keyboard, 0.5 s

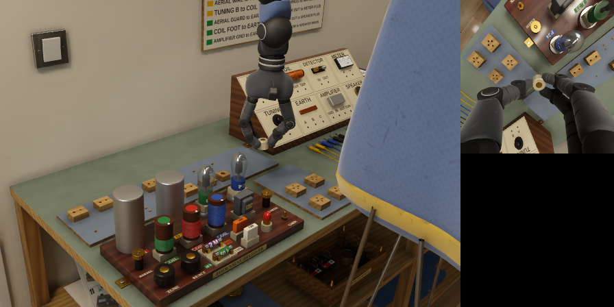R 104 523 1144, -2 100 -1, -100 -2 4, 13, tips 0 -19 175, 15 18 178, -15 15 178. Base. Camera 670, 2 44 90, 100 -4 0

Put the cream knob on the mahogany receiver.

> d33 f22 s115 j1 x12
